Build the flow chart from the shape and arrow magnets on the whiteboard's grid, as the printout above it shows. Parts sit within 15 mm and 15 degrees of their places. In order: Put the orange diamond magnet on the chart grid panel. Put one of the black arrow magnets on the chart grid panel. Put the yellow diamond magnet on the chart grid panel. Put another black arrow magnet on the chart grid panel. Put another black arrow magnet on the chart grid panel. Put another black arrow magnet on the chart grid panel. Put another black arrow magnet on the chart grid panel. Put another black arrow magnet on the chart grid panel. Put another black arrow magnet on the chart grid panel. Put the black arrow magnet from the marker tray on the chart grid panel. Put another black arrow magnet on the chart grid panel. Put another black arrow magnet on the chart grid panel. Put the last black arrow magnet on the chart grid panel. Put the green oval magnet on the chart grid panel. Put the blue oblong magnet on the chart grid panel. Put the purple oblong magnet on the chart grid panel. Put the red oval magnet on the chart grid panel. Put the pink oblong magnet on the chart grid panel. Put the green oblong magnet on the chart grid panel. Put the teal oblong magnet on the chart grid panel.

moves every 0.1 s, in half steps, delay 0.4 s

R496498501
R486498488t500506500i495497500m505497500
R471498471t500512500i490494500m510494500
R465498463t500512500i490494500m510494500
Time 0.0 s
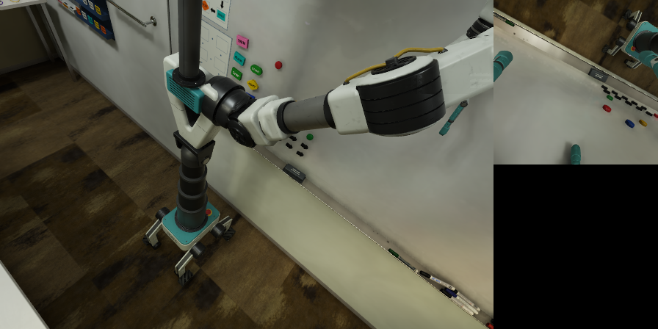C553 R633592377500600500425500566175t500404700i583548700m417548700e566547323

Rt500511500i491495500m509495500
Rt500511500i490495500m510495500
Rt500511500i491495500m509495500
Rt500511500i491495500m509495500
R496496501t500511500i491494500m509494500
Rt500511500i491494500m509494500
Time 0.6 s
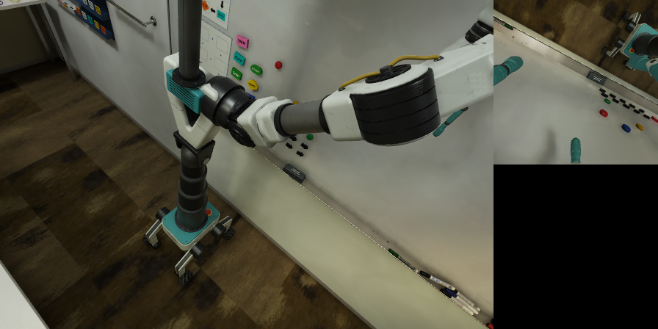C553 R629592372500600500425500566150t500419700i571541700m429541700e562549319

Rt500511500i490494500m510494500
R494496501t500511500i490495500m510495500
R492494501t500511500i490495500m510495500
Rt500512500i490494500m510494500
Rt500512500i490494500m510494500
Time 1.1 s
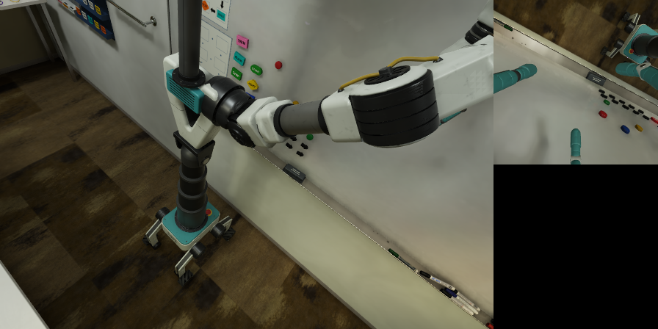C553 R629592372500600500425500566113t500438700i555532700m445532700e562549319

Rt500510500i490494500m510494500
Ri496497500m504497500
Ri496498500m504497500
Rt500507498i492496498m508496498
Rt500503499i497498499m503499499 B498501500
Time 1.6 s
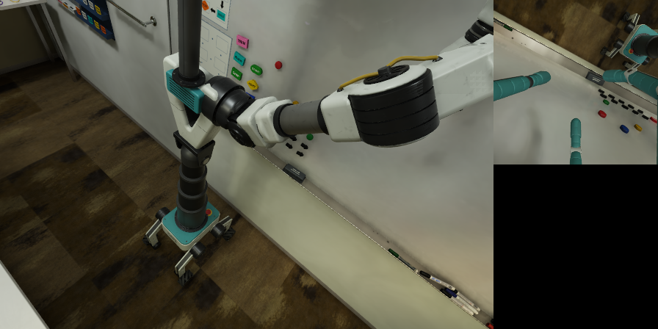C553 R628592372500600500425500566075t500458700i539522700m461523700e562549319

Rt500498500i501500500m500501500 B494505500
Rt500496501 B488511501
R490494500i501501501 B482517502
B476523502
Rm499500500 B471528502
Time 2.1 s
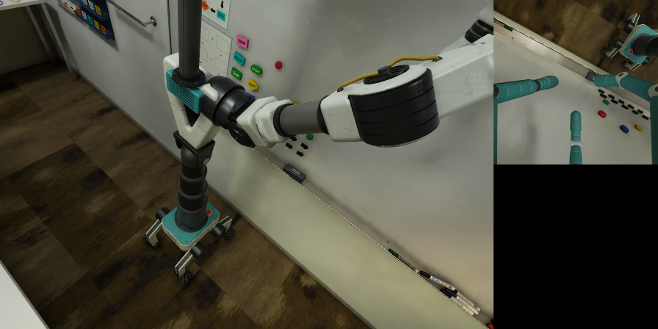C553 R628592372500600500425500566053t500468698i529517699m471517699e562549318

B465532503
B460535503
B456539504
B452543504
B449546504
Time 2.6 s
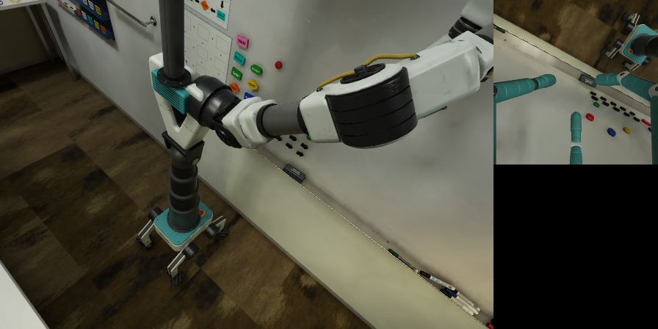C553 R615592371500600500425500566059t500464699i532518700m469518699e548548318

B447548504
B445550504
B444551504
B443551505
B444551505
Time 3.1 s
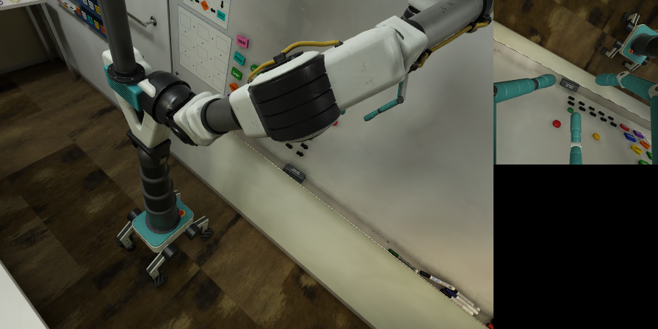C553 R585592369500600500424500565060t500464699i531518700m469518699e519548315

B444550505
B446548504
B449546504
B452544503
B455541503
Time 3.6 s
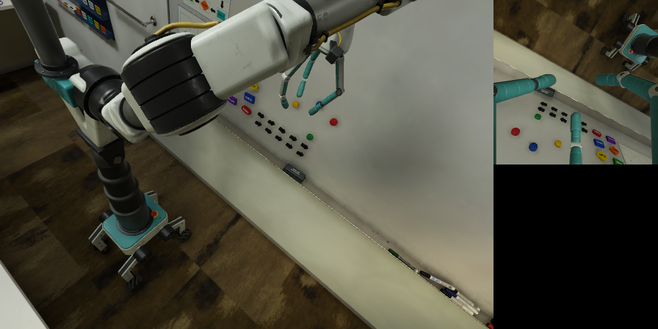C553 R551592367500600500423500564060t500464699i531518700m469518699e482548311

B459537503
B464533503
B469528503
B475523502
B481517502
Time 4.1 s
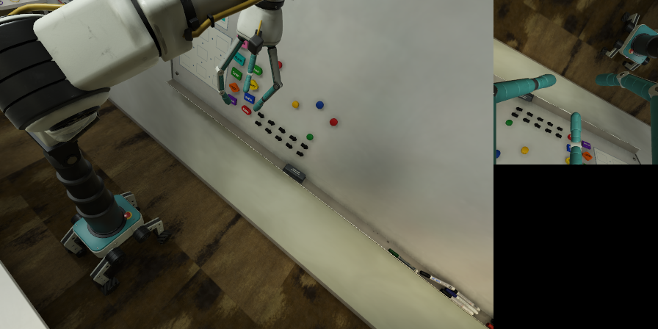C553 R513592363500600500422500562060t500464699i531518700m469518699e449549306

B487512501
B492507501
hold
hold
hold
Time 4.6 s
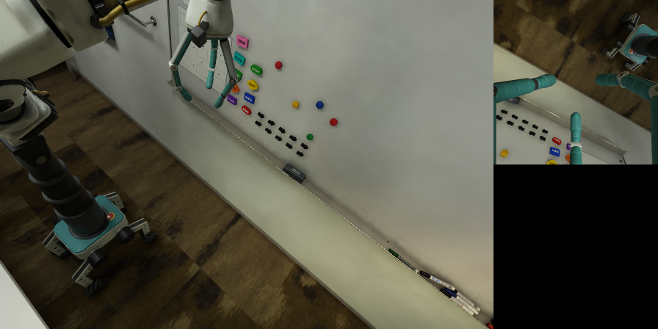C553 R493592361500600500421500562060t500464699i531518700m469518699e430549304

hold
hold
hold
R494500503
R496508501e504514499
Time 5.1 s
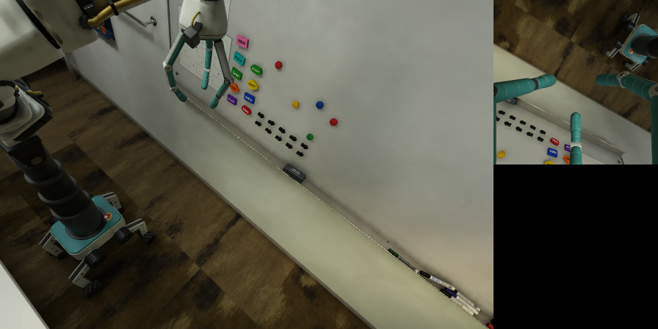C553 R491592360500600500421500562060t500464699i531518700m469518699e428549303

R496520501e504526499
R496534501e502540502
R496546501e504552499
R498560500e504560497
R498566500e506564497
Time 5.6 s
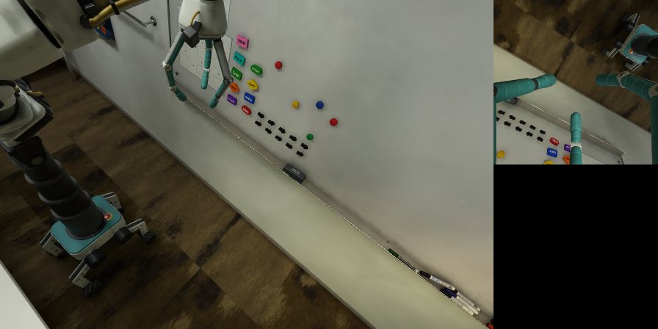C553 R491592361500600500421500562060t500464699i531518700m469518699e428549304

R498566500e506564497
R498560502e506562499
R496556503e506560499
R496552501e506558501
R496550501e506558501
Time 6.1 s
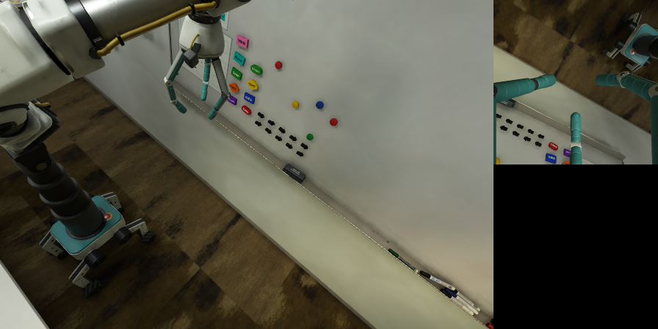C553 R491602361500600500421500562060t500464699i531518700m469518699e427558304

R498552500e507558503
R498554502e507560503
R498554502e507562503
R496554501e507564503
R496556501498500500500e507564503
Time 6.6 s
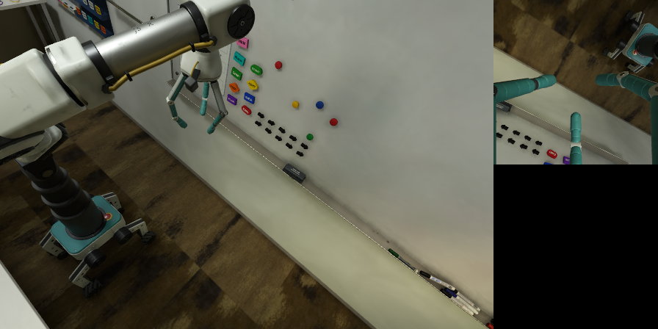C553 R491615361500600500421500562060t500464699i531518700m469518699e427569304

R496554501e507564503
R496554501e507562503
R496552499e504562501
R496550499e504562501
R496548499e502562502
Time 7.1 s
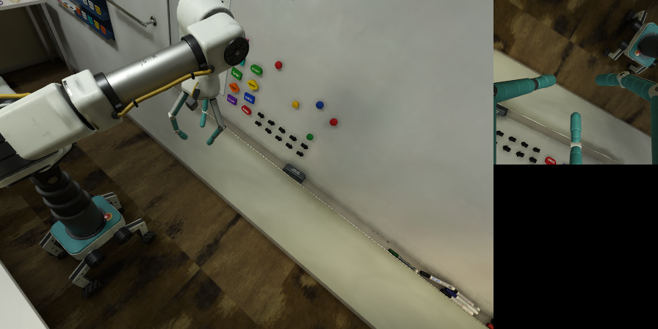C553 R491626361500600500421500562060t500464699i531518700m469518699e427581305

R496542499e501560504
R493532497502500500500e501552504
R493518497e500538500
R493506497
R493500497
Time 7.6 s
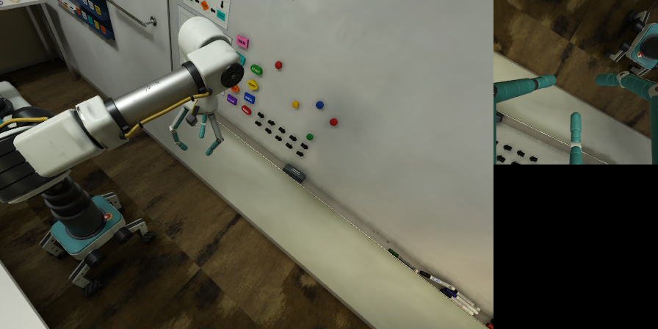C553 R491637361500600499421500562060t500464699i531518700m469518699e427593305

hold
hold
hold
R498500500
R500502500
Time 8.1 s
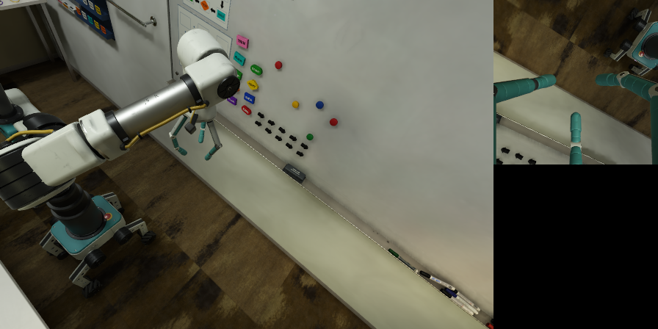C553 R491641361500600500421500562060t500464699i531518700m469518699e426599306

R505508503504498499500
R513518504510496496500e510516488
R522528508515492495500e513524480
R532540511519490495500e516532473
R540550517525488494500e523542468
R549562524531486491500e526552461
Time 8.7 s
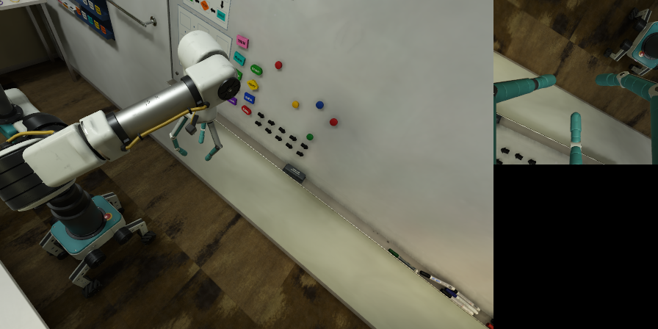C553 R491642361500600500421500561060t500464699i531518700m469518699e426599306

R556572533534484488500e529560456
R562578544540482485500e533568456
R565584556544480484500e539578455
R567588570548480482500e541588456
R565590584551480479500e546596460
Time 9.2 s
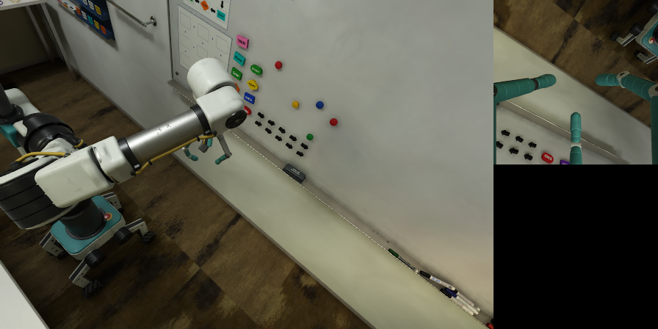C553 R500652365503598517416493554060t500464699i531518700m468518699e429605300

R564588598552482475500e548602463
R560584613554482472500e554608470
R555578627556486470500e559612478
R547570640556488470500e563616487
R539560652555492468500e565614499
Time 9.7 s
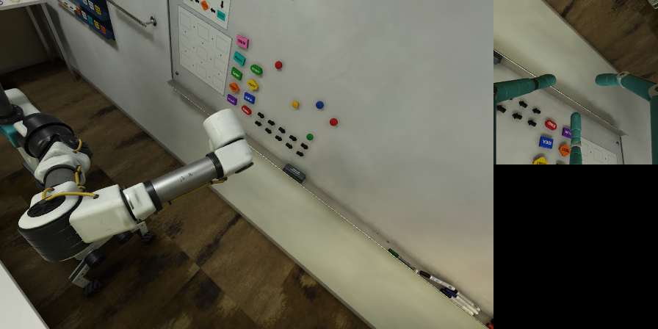C553 R514669380509587548409488539060t500464699i531518700m468518699e436620292

R528552660553494466500
R518542663551498467500
R507532665547502467500
R496524663543506468500
R485516661537510467500
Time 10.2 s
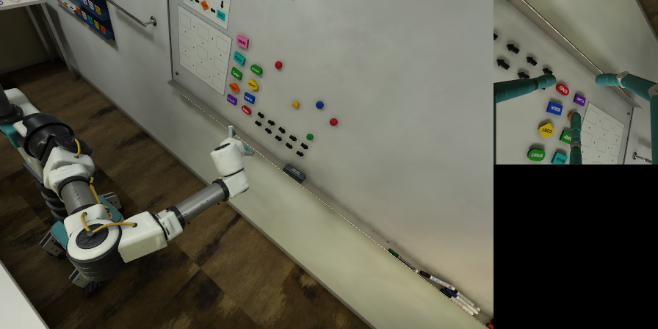C553 R525683409517560578404494526060t500464699i531518700m468518699e447641288

R476510652531514468500
R466504644525516469500
R458498633519518470500
R452492622513518469500
R446488609509520470500e560540587
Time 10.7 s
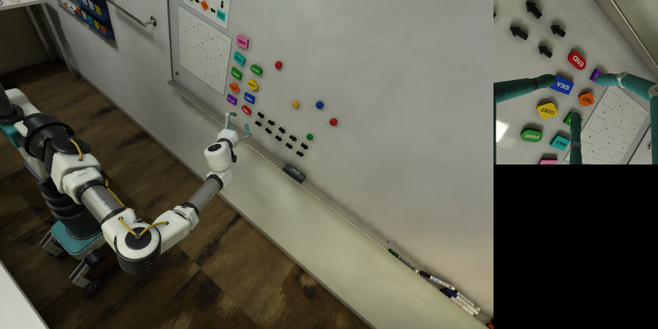C553 R526687443528529592404507527060t500464699i531518700m468518699e462661296

R445490593503522469500e556516590
R442490577499522470500e548504591
R444492563494522468500e544492590
R442492553491522469500e539486587
R445494536489520470500e532482578
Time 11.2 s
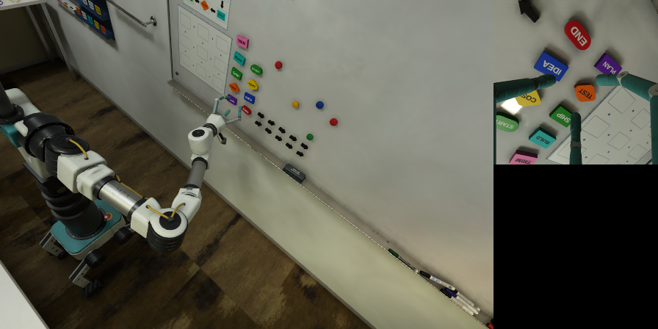C553 R519687468543511590411522540060t500464699i531518700m468518699e475673312

R452494525487520472500e527478570
R456492516485518474500e521478561
R461492509486518476500e518474556
R464492502486516476500e513476551
R469492499486514478500e510474545
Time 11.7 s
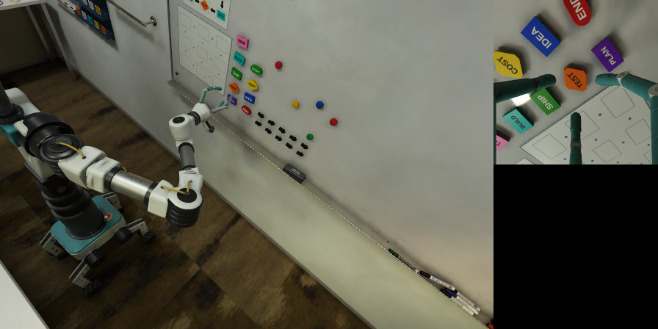C553 R509686479556504583424541550060t500464699i531518700m468518699e484672330

R473492497489512482500e507480537
R479492496491510485500e505482528
R485494495492508489500e503488516
R489494496495506493500e502492510
Re500498502
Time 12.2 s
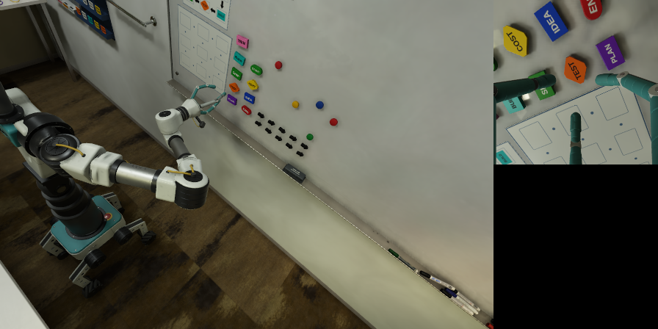C553 R502685480566501575438558553060t500464699i531518700m468518699e487667343

R494496499
R496498499500500498500
hold
hold
hold
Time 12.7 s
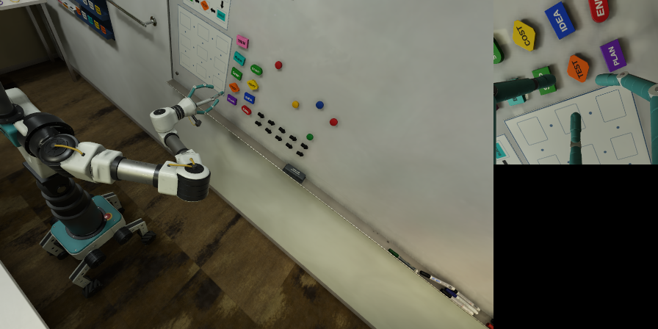C553 R501684479569500572444564553060t500464699i531518700m468518699e488664348

hold
hold
R498498500
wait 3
R501498504488506488500t500498500i502501500m498501500e502504512
R506498511473512474500
R514500522452520456500e508508559
R517500529435526442500e508500582
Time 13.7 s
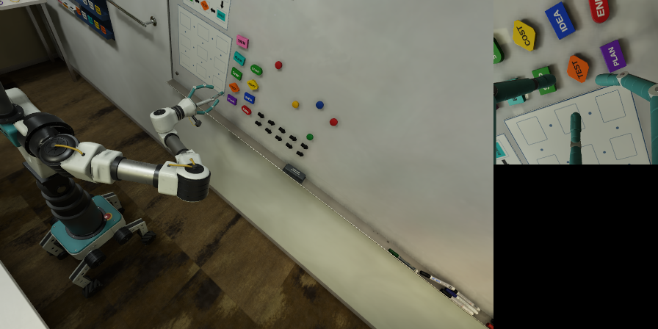C553 R501684479569500572445564553060t500464699i531518700m468518699e488664348

R520502533422530436500
R522500535416532436500e501488601
R524500534410534439500e497482602
R524500532409534443500e490474605
R522502531412532448500e488480595
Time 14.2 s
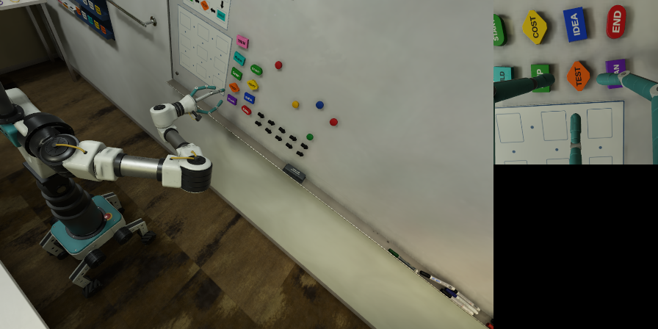C553 R504685482576500564468587538063t500462699i533519700m467519699e489664356

R519500529417530456500e487488586
R516500524431524467500
R513500518445520477500
R506498511467512487500
R501498504483506493500
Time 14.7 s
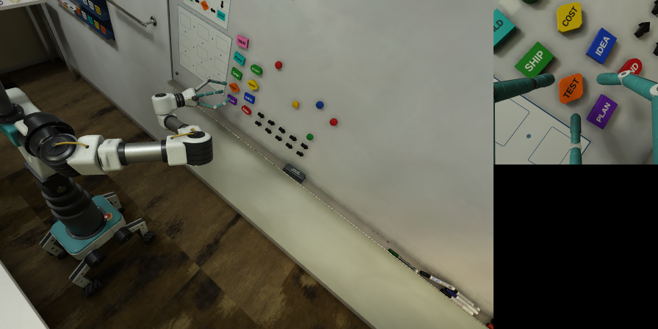C553 R510685487589499546511598481063t500462699i533519700m467519699e488660377

hold
hold
hold
hold
R519496507500500498500
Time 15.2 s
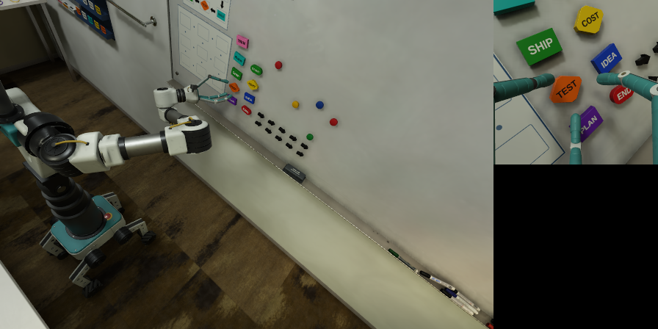C553 R512686490593498536520585451063t500462699i533519700m467519699e485658388

R539496514
R548496520
R538496520500500498500
R523496518
R513496516
R508498511
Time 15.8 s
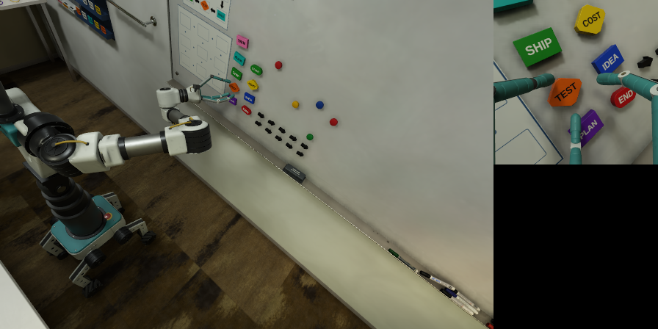C553 R516686491593498536521584451063t500462699i533519700m467519699e485658388

hold
Rm499499501
Rt500497501m498499501
hold
Rm497498501
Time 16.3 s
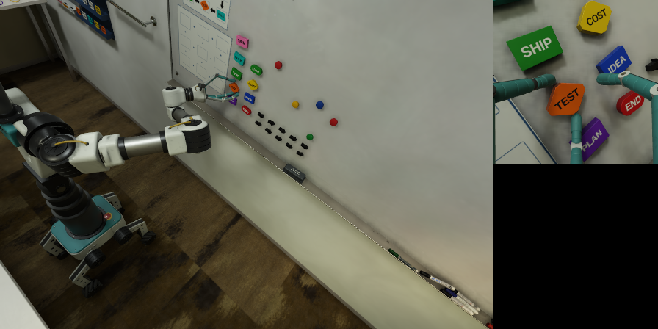C553 R521685494593497536522584451062t500463699i533519700m468520699e485658388

R503500506t500496501
R500500502m496498501
Rt500504501i495497500m503496501
R500498502m503497500
Rt500505500i495497500m504497500
Rt500505500i495497500m504497500
Rt500505500i495497500m500499500
Rt500499500i495497500
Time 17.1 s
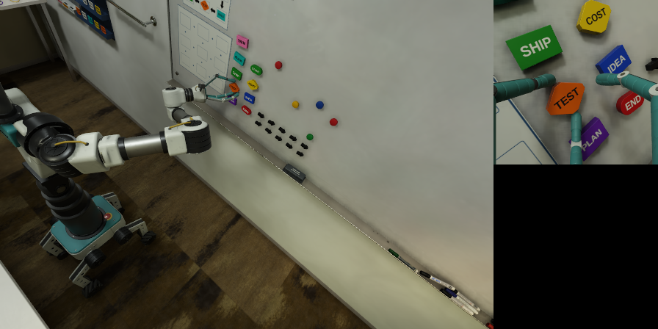C553 R520686494593497537522584451057t500465700i531518700m470518700e485659388

Rt500499500i495497500
Ri495497500
Ri495497500
Ri495497500
Ri495497500
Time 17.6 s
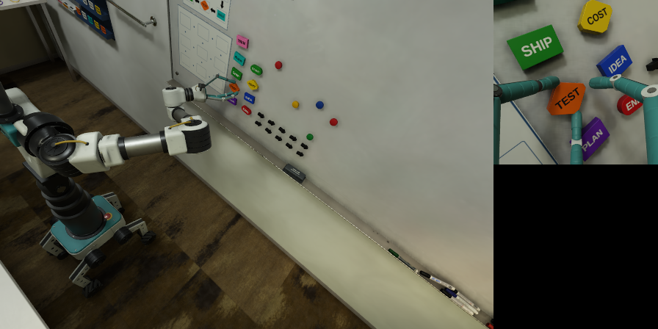C553 R521685494593497536522584451047t500469700i523513700m472518699e485659388

Ri495497500
Ri495497500
Ri495497500
Ri495497500
Ri495497500
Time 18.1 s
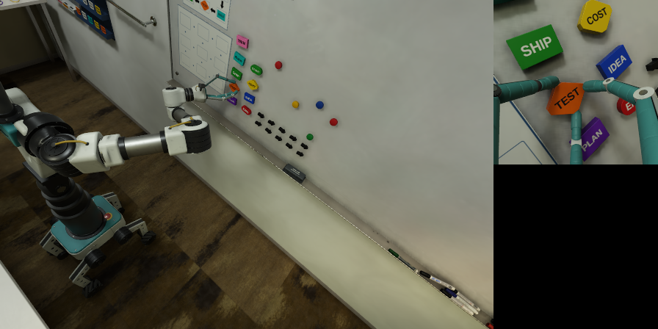C553 R521685494593497536522584451041t500468699i514508700m472517699e485659388

Ri495497500
Ri495497500
Rt500504499i496498498m504496499
Rt500510498i490494495m512493497
Rt500515496i484491492m518489495
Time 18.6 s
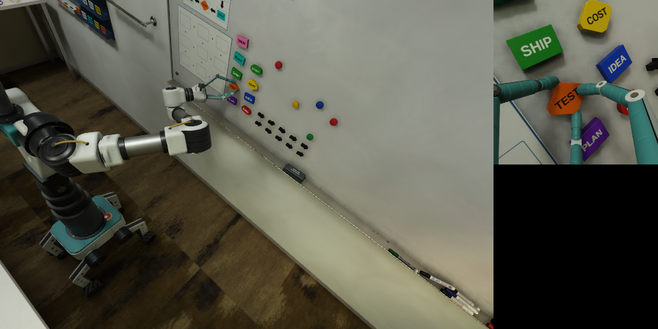C553 R521685494593497536522584451035t500468699i506504700m472517699e485659388

Rt500515496m518489495
R495498497i489493495m518488495
R490498490t500514497i492495498m518487495
R482498481i494497499
R472498468t500513497i498499500m516487495e503496483
R472496470t500511498i499500500m512485496
R478496479t500510498i502501501m509485496
